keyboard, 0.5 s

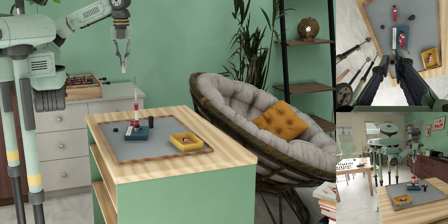R -190 292 1794, 0 100 0, 100 0 -2, 13. Base. Camera 615, -1 27 96, 100 2 0

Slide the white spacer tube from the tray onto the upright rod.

> d39 f1 s6 x3
